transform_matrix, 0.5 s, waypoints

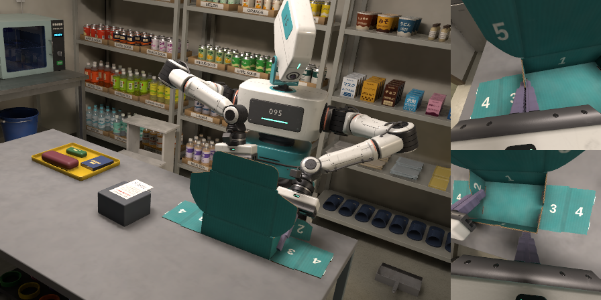R 473 -23 69, 20 18 -96, -14 -97 -21, 0. L 611 154 20, 72 -13 -68, -18 -98 0, 3. Base. Camera 1672 304 718, -89 -28 -37, -34 94 9
right matrix: 0.970 -0.138 0.201 0.473 -0.175 -0.968 0.179 -0.023 0.170 -0.209 -0.963 0.069; gripper: 0.000
left matrix: 0.666 -0.183 0.724 0.611 -0.126 -0.983 -0.133 0.154 0.736 -0.003 -0.677 0.020; gripper: 0.003
base: 0.000 0.000 0.000

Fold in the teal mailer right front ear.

right matrix: 0.962 -0.137 0.235 0.471 -0.173 -0.975 0.142 -0.104 0.210 -0.177 -0.962 0.074
left matrix: 0.685 -0.182 0.706 0.611 -0.128 -0.983 -0.129 0.154 0.718 -0.002 -0.697 0.006
